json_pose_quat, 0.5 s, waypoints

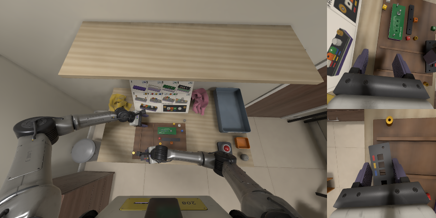R 191 100 33, -9 49 -86, 99 16 -1, 51. L 413 126 99, -3 -67 -74, -100 3 0, 62. Base. Head 0 69. Camera 216 0 832, 36 0 -93, 0 -100 0
{"right": {"position": [0.191, 0.100, 0.033], "rotation": [0.201, -0.626, -0.735, -0.166], "gripper": 0.051}, "left": {"position": [0.413, 0.126, 0.099], "rotation": [0.260, 0.649, -0.670, 0.249], "gripper": 0.062}, "base": [0.000, 0.000, 0.000], "head": [-0.001, 1.200]}

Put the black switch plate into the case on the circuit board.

{"right": {"position": [0.198, 0.093, 0.067], "rotation": [0.201, -0.630, -0.731, -0.169], "gripper": 0.046}, "left": {"rotation": [0.260, 0.650, -0.669, 0.249]}, "head": [-0.003, 1.200]}
